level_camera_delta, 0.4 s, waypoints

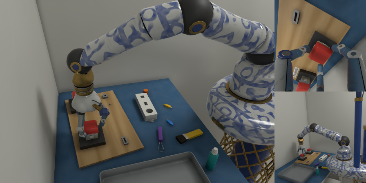R -160 523 544, 0 100 1, -96 0 -29, 70, tips 0 -41 146, 38 22 147, -38 22 147. Base. Camera 601, 1 57 82, 100 -1 0

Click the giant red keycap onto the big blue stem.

R503456501500500500531t500483500i513507500m487507500 B500500500
